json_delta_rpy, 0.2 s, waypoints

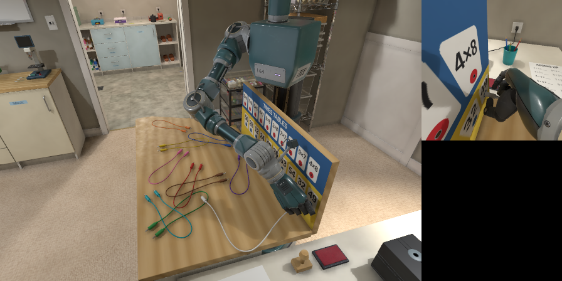R 331 335 83, -49 31 -81, 52 85 1, 12, tips 18 28 107, 17 67 108, 7 44 73, -10 40 64, -21 39 59. Base. Camera 906 508 689, -58 -60 -55, -70 71 -4

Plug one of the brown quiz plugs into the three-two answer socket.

{"arm": {"position": {"x": 24.1, "y": -13.4, "z": 23.3}, "rotation": {"roll": 0.3, "pitch": 0.3, "yaw": -0.2}, "thumb": {"thumb_x": 0.0, "thumb_y": 0.1, "thumb_z": 0.0}, "middle": {"middle_x": 0.0, "middle_y": 0.2, "middle_z": 0.8}, "ring": {"ring_x": -0.1, "ring_y": 0.1, "ring_z": 1.7}, "little": {"little_x": -0.1, "little_y": 0.0, "little_z": 1.0}}, "base": {"forward": -0.3, "left": 0.1, "turn_left": 0.0}}
